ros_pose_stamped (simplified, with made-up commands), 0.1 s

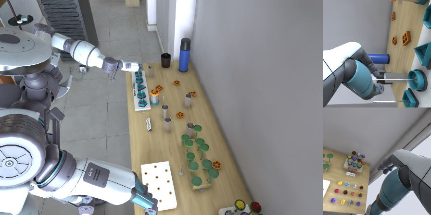R 406 -499 1447, 0 0 -100, 96 -27 0, 119, tips 21 -14 152, 30 130 154, 6 130 155. L 496 635 984, 37 72 -58, -93 31 -21, 9, tips 21 -37 153, 23 -78 155, 9 -54 89. Base. Camera 473 -688 1931, 10 68 -72, 99 -15 0
right_pose: {position: {x: 0.4065, y: -0.4995, z: 1.4466}, orientation: {x: -0.796, y: -0.605, z: 0.002, w: 0.000}}
right_gripper: {position: 0.1190}
right_thumb: {thumb_x: 0.0213, thumb_y: -0.0136, thumb_z: 0.1519}
right_index: {index_x: 0.0299, index_y: 0.1296, index_z: 0.1536}
right_middle: {middle_x: 0.0058, middle_y: 0.1303, middle_z: 0.1545}
left_pose: {position: {x: 0.4956, y: 0.6346, z: 0.9841}, orientation: {x: -0.558, y: 0.693, z: 0.185, w: 0.416}}
left_gripper: {position: 0.0089}
left_thumb: {thumb_x: 0.0213, thumb_y: -0.0368, thumb_z: 0.1531}
left_index: {index_x: 0.0233, index_y: -0.0781, index_z: 0.1554}
left_middle: {middle_x: 0.0088, middle_y: -0.0541, middle_z: 0.0889}
base: {forward: 0.0000, left: 0.0000, turn_left: 0.000}

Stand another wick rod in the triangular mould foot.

right_thumb: {thumb_x: 0.0212, thumb_y: -0.0135, thumb_z: 0.1519}
right_index: {index_x: 0.0300, index_y: 0.1295, index_z: 0.1536}
left_thumb: {thumb_x: 0.0215, thumb_y: -0.0373, thumb_z: 0.1530}
left_index: {index_x: 0.0232, index_y: -0.0790, index_z: 0.1548}
left_middle: {middle_x: 0.0088, middle_y: -0.0541, middle_z: 0.0919}
base: {forward: 0.0000, left: 0.0002, turn_left: 0.000}
